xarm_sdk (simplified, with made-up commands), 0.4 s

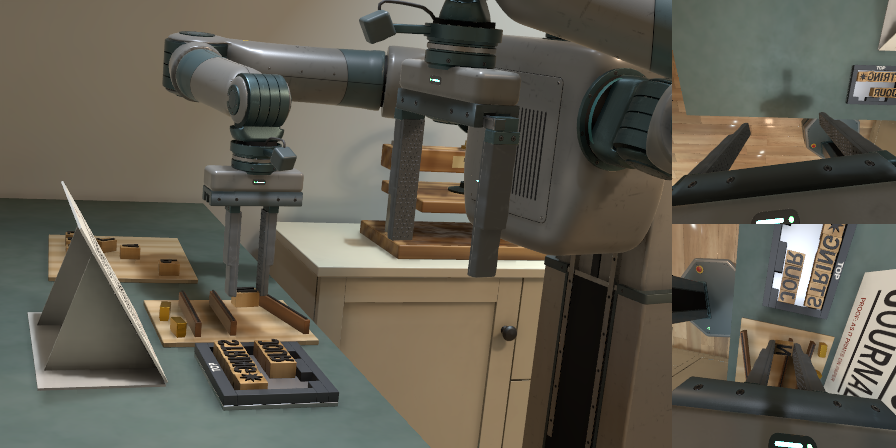R 498 -76 79, -1 -1 -100, 99 -11 -1, 33. L 528 423 260, 0 0 -100, 0 -100 0, 128. Base. Camera 1073 1214 467, -47 -86 -20, -88 46 9
right.set_servo_cartesian([498.2, -75.8, 79.3, -179.5, 0.5, 83.6])
right.set_gripper_position(220)
left.set_servo_cartesian([527.9, 423.1, 260.4, 179.9, 0.0, 0.1])
left.set_gripper_position(850)
base.move(0.0, 0.0, 0.0)

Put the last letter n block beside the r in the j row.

right.set_servo_cartesian([514.3, 74.5, 72.9, -179.9, -0.1, 80.9])
right.set_gripper_position(181)
left.set_servo_cartesian([527.9, 423.2, 260.8, 179.8, 0.0, 0.1])
base.move(0.0, -0.1, 0.0)
